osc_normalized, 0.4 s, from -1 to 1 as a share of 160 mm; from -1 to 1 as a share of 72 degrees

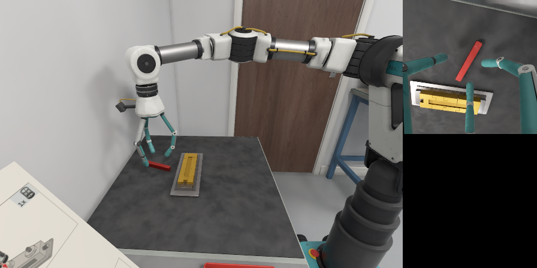R 718 -83 49, -1 0 -100, -40 -92 0, 65, tips 0 -54 200, 27 16 200, -27 16 200. Base. Camera 565 473 408, 1 -89 -46, -100 0 -2

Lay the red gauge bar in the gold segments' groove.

[-0.001, 0.001, -0.002, 0.000, 0.000, 0.002, 0.26, 0.000, 0.000, 0.000, 0.000, 0.000, 0.000, 0.000, 0.000, 0.000, 0.000, 0.000, 0.000]
